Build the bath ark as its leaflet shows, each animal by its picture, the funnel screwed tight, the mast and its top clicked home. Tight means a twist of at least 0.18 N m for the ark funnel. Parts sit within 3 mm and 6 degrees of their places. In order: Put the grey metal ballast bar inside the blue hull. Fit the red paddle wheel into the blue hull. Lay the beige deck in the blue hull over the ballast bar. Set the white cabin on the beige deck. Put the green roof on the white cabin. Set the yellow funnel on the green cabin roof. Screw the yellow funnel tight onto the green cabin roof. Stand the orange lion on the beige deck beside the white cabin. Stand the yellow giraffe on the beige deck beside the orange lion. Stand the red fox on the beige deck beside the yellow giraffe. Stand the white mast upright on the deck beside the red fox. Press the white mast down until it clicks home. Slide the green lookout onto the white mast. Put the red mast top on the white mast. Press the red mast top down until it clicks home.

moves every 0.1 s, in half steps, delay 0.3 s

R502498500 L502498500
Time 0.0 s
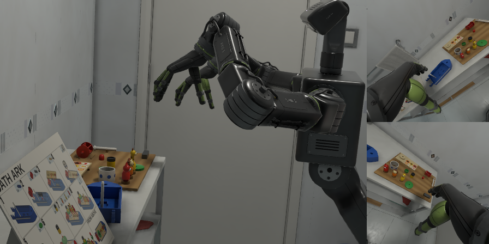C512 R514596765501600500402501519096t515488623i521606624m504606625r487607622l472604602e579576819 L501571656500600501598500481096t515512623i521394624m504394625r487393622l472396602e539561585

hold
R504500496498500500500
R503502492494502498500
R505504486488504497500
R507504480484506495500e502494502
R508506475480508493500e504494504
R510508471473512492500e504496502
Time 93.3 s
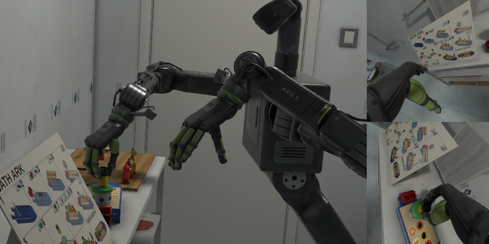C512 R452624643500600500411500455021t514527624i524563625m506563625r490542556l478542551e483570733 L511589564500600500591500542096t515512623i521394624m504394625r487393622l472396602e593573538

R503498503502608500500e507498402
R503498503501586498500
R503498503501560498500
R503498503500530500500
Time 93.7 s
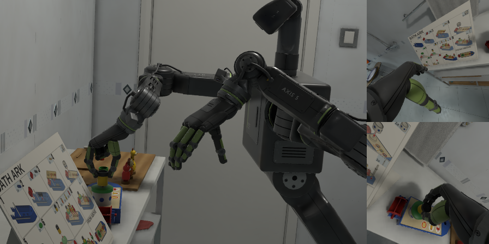C512 R451624643500600500403500526021t515527624i524563625m506563625r490543556l478542551e483570715 L511589564500600500591500542096t515512623i521394624m504394625r487393622l472396602e593573538

hold
hold
hold
R502498501500494500500t501511497i499495498m500495498
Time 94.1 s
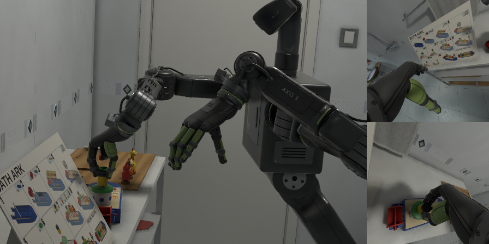C512 R451624644500600500414500551021t515526624i524563625m506562625r490543556l478542551e485571707 L511589564500600500591500542096t515512623i521394624m504394625r487393622l472396602e593573538

R502498501500486500500t500502500i500499500m500499500
R502498501500468500500t500498500i500502500m500502500
R502496501500446500500t500496500i500504500m500504500
R502496501498420500500t499493500i500509500m500510500r500499501l500499501e493488570
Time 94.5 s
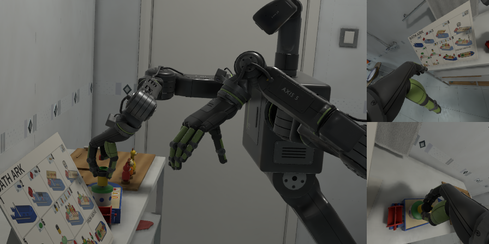C512 R451624643500600500412499547022t515526624i524563625m506563625r490543556l478542551e484571708 L511589564500600500591500542096t515512623i521394624m504394625r487393622l472396602e593573538

R500498502498400500500t500492500i500511500m500512500r500497503l500498504
R500496502498390500500t500495500i500508500m500508500r500498506l500499503
R502496501498390500500t500499500r500499504l501499505e504510583
R502496501499400502500m501500500r500500503e507498560
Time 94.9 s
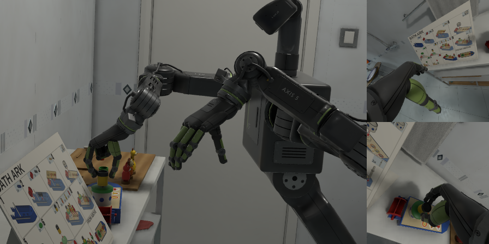C512 R452624643500600500400500493038t515519625i524572625m506572625r490541557l478541553e483569723 L511589564500600500591500542096t515512623i521394624m504394625r487393622l472396602e593573538

R502496500499410502500r500500502l501499504 Le500502500
R502498500498416500500r500500502
R500494500498420500500r500500502
R501500504500422500500r500500502l500500501
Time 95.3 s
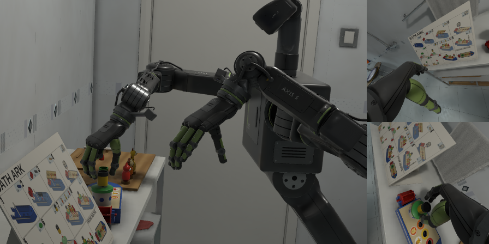C512 R452625643500600501432501427042t515518625i524576625m506575625r490540562l479539558e484570737 L511589565500600500591500542096t515512623i521394624m504394625r487393622l472396602e593573538

R501498504498422500500r500500502
R503498503498418500500r500500502e498552466
R502498501499416502500
R504500501500426502500
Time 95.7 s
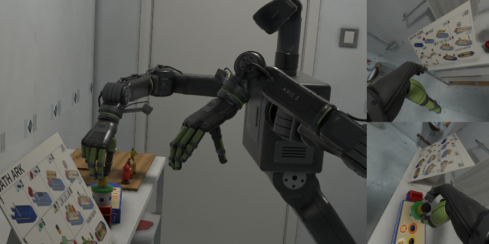C512 R452624643501600500484500401042t515518625i524576625m507575625r490540565l479539559e484576737 L511589564500600500591500542096t515512623i521394624m504394625r487393622l472396602e593573538

R504498501500442502500
R503498503500464500500
R501498504500482500500
R501500504500492502500
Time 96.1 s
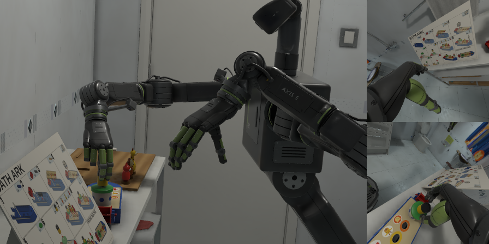C512 R452624643500600500536500407042t515518625i524576625m507575625r490540566l479539559e483582725 L511589564500600500591500542096t515512623i521394624m504394625r487393622l472396602e593573538

hold
hold
hold
Rt500505500i500495500m500495500
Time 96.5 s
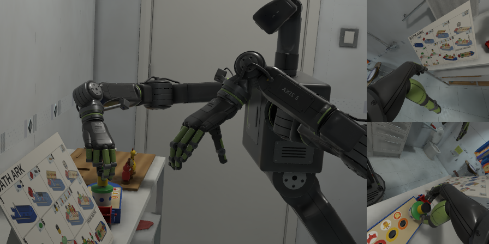C512 R452624643500600500544500410042t515518625i524576625m507575625r490540566l479539559e483582723 L511588564500600500591500542096t515512623i521394624m504394625r487393622l472396602e593573538

hold
Rt500505500i500495500m500495500
Rt500505500i500495500m500495500
Rt500504500i500495500m500495500
Rt500505500i500495500m500495500
Rt500499500i500495500m500495500
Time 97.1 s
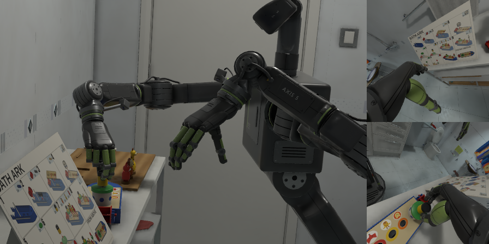C512 R452624643500600500544500410032t515523625i524570625m507570625r490540566l479539559e483582723 L511589564500600500591500542096t515512623i521394624m504394625r487393622l472396602e593573538

Ri500495500m500495500
Ri500495500m500499500
Rt501509498i500499499m500498498r500500499
Rt501517496i499497498m499496497r500500497l500500498
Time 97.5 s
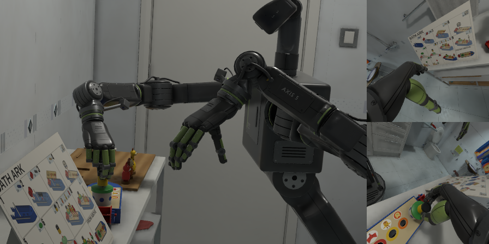C512 R452624643500600500544500410025t515524625i524564626m507564626r490540566l479539559e483582723 L511589564500600500591500542096t515512623i521394624m504394625r487393622l472396602e593573538

Rm499495498l501500497
R502496501500512500500t501514497i499495499r500500497
R502496501500536500500m500494498r500500497l501501497
R500498502500560500500i499494499r500500497
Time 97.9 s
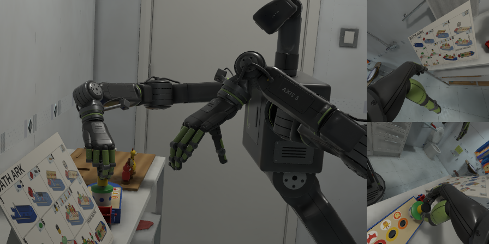C512 R452624643500600500544500410022t515527624i524564625m506564625r490540564l479539558e483582723 L511589564500600500591500542096t515512623i521394624m504394625r487393622l472396602e593573538

R500498502500576500500i499494498r500500497l500500498e502482557
R500496502498584500500t502514496m500494498r500500497l500500498
R500496502498584500500i499493498l500500498
R500496502498582499500t502516496m500493498r500501498l500501498
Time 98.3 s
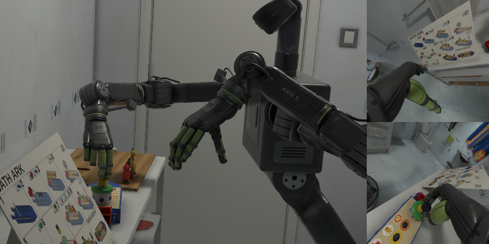C512 R452624643500600501514501401022t515527624i524564625m506564625r490540561l479540555e484581733 L511589564500600500591500542096t515512623i521394624m504394625r487393622l472396602e593573538

R500498500500582498500t502517495i498492498m500492497r500501498l500501498e500480502 Le500498500
R500498500500584498500
R500498502500586498500r499501499l500501499
R500498502500592500500
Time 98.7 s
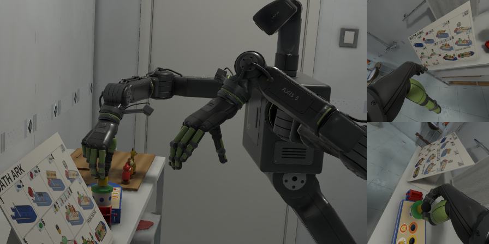C512 R452625643500600500454500411021t515527624i524564625m506564625r490540558l479540553e484575738 L511588564500600500591500542096t515512623i521394624m504394625r487393622l472396602e593573538

R500498502500604500500
R500498502500612498500r500502499e495492413
R500498502501614498500
R500500502502606500500
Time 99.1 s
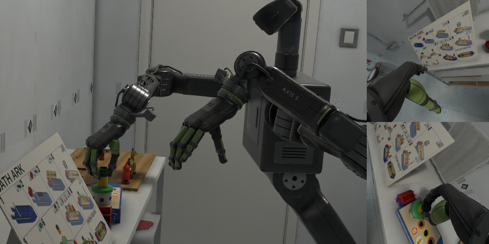C512 R452625643500600500409500458021t515527624i523563625m506563625r490541557l478541551e483573729 L511589564500600500591500542096t515512623i521394624m504394625r487393622l472396602e593573538

R505500503502586500500
R505498505501558498500e508504442
R503500503501528498500
hold
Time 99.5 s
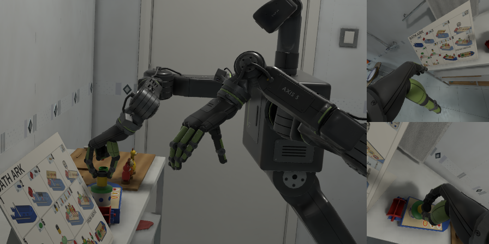C512 R451625643499600499406499535021t514527624i523563625m506563625r490543556l478541551e484574711 L511589564500600500591500542096t515512623i521394624m504394625r487393622l472396602e593572538

hold
hold
hold
R503498503500494500500t502514497i499493498m500494498
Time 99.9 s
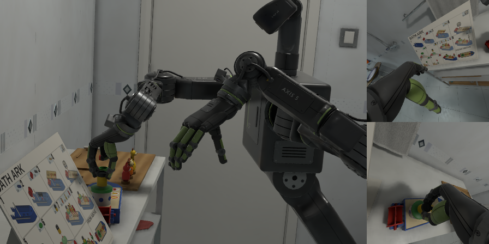C512 R451624643499600500414500551021t515527624i523564625m506563625r490543556l478541551e484574707 L511588564500600500591500542096t515512623i521394624m504394625r487393622l472396602e593573538

R503498503500486500500t501505499i500497499m500498499
R502498501500468500500t500499500i500501500m500501500
R502496501500446500500t499497500i500503500m500503500
R502496501498420500500t499495500i500505500m500505500e493488570
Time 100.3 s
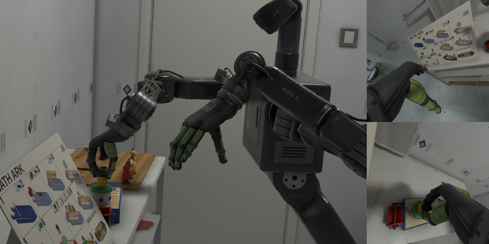C512 R451624643500600500412499547022t516527624i523564625m507563625r490543556l478541551e484573708 L511589564500600500591500542096t515512623i521394624m504394625r487393622l472396602e593573538

R500498502498400500500t499490500i500511500m500512500r500499502l500499503
R500498502500392500500t500494500i500509500m500510500r500498506
R502494501498392500500m500506500r500499504l501497504e505506579
R502496501498400500500i500501500r500499503l501499504e508498564 Le504498499
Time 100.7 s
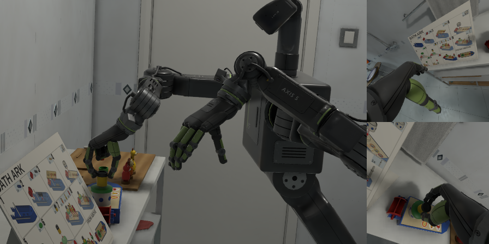C512 R451625643500600500400500493033t515521624i524570626m507570625r490543556l478541552e483572723 L511589564500600500591500542096t515512623i521394624m504394625r487393622l472396602e593573538

R500496502498410500500r500498504l500500503
R500496500498416500500l500501503e503506528
R500498500498418500500r500499503l500500502
R500498502498420500500
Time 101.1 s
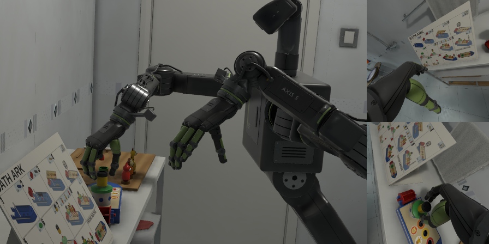C512 R452625643500600501431501427043t515518624i524576626m507576625r490540562l479539557e484573737 L511588565500600500591500542096t515512623i521394624m504394625r487393622l472396602e593573538

R503498503499420502500r500501501
R503498503499418502500r500501501l501500501e497546462
R503500503500416500500r500501501
R505500503500428500500
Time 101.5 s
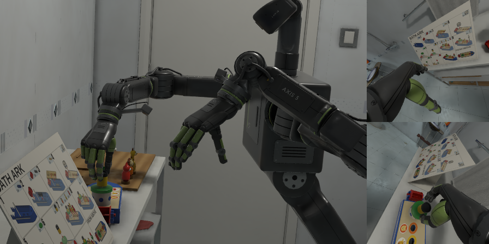C512 R452624643500600500492500400043t515518624i524576626m507576625r490540565l478539559e484578736 L511589564500600500591500542096t515512623i521394624m504394625r487393622l472396602e593573538

R504498501499444502500
R502498501499464502500
R503498503500482500500
hold
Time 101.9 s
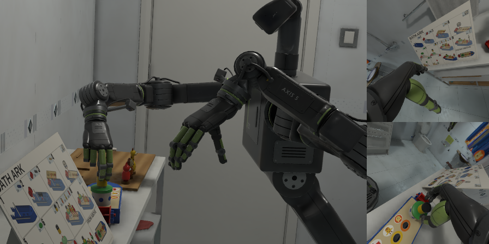C512 R452625643500600499539499408043t515518624i524576626m507576625r490540566l479539559e483583726 L511589564500600500591500542096t515512623i521394624m504394625r487393622l472396602e593573538

hold
R500498502500500502500
hold
hold
hold
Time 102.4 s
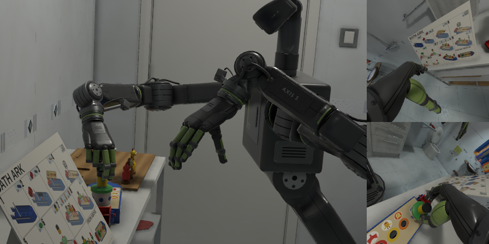C512 R452625643500600500544500410043t515518624i524576626m507576625r490540566l479539559e483583723 L511588565500600500591500542096t515512623i521394624m504394625r487393622l472396602e593573538

R500496500t500505500i500495500m500495500
R498496500
Rt500505500i500494500m500495500
R500498502t500504500i500494500m500495500
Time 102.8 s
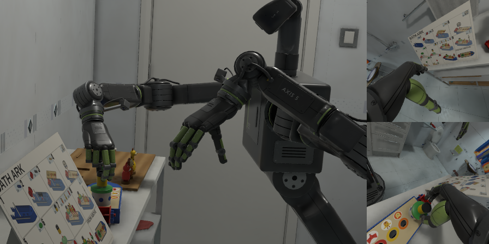C512 R452624643500600500544500410041t515519624i524575626m507575625r490540566l479539559e483583723 L511589564500600500591500542096t515512623i521394624m504394625r487393622l472396602e593573538

Rt500504500i500494500m500495500
R502498501500498500500t500504500i500494500m500495500
Rt500504500i500494500m500495500
Rt500499500i500499500m500495500
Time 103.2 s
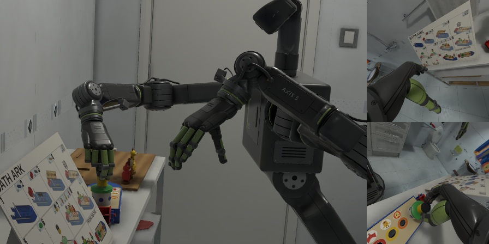C512 R451624643500600500544500410026t515525624i524566626m507567625r490540566l479539559e483583722 L511589564500600500591500542096t515512623i521394624m504394625r487393622l472396602e593573538

Rm500495500
Rt500503499i500497499m500499500
Rt501511498i499493499m500498499r500500499l500500499
R501498504500506500500t501516497i499491498m499496498r500500497l500500497
R501498504500526500500
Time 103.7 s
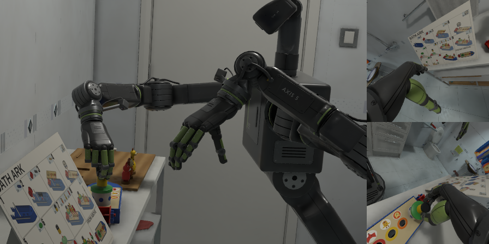C512 R452624643500600500544500410024t515524625i524564626m507563626r490540566l479539559e483583722 L511589564500600500591500542096t515512623i521394624m504394625r487393622l472396602e593573538

R500498502500550500500m500494497r500500497
R500498502500570500500t502514496i498491497r500500497l501500498
R500498502500582500500l501501498e505482561
R500498502500584500500t503515496r500500497l501501498
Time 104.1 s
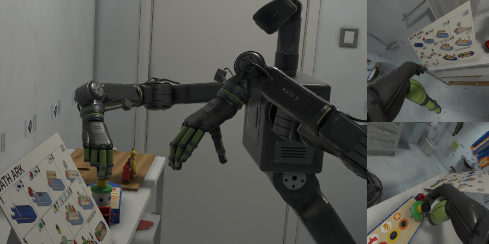C512 R451624643500600501520501402021t514527625i524563626m506562625r490540562l479540557e483583727 L511588565500600500591500542096t515512623i521394624m504394625r487393622l472396602e593573538

R500498502498584499500t503516496i498491497r500500497l500500498
R500498502498582499500t503517496i498490497m499494498l500500498e501482514
R502498501500584498500t503519495i498489497m499493498r500501497l500500498
R502498501500588498500t504519495l500501498
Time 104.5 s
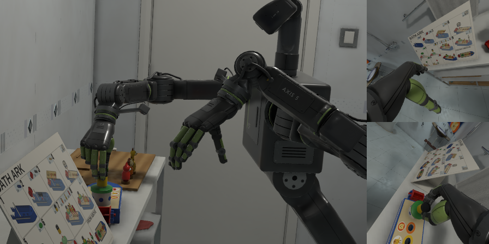C512 R451625643500600500459500409021t514527624i524563626m507562625r490540559l479540554e484578738 L511588564500600500591500542096t515512623i521394624m504394625r487393622l472396602e593573538

R500498502500592500500m500493497
R500498502500602500500r499501499
R502498501501610498500e494488417
R502500501501614498500
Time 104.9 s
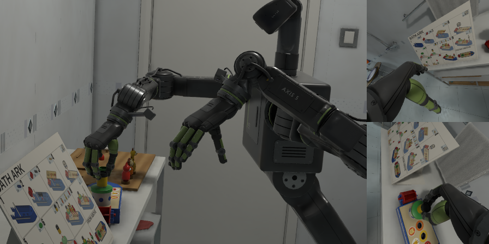C512 R451625643500600500417500445020t514527624i524563626m506562625r491541557l479541552e483576734 L511589564500600500591500542096t515512623i521394624m504394625r487393622l472396602e593573538

R502500501502610500500r500502499l500501499
R502500501502592500500
R502500501501566498500
R502500501501536498500
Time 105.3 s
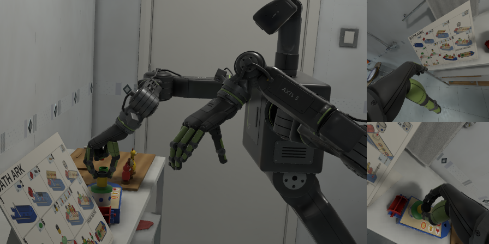C512 R451625643500600499405500530020t513527624i524562626m506562625r490542556l478542551e483575716 L511589564500600500591500542096t515512623i521394624m504394625r487393622l472396602e593573538

Rt506519495
hold
hold
R502498501500494498500t504514497i499492498m500495499
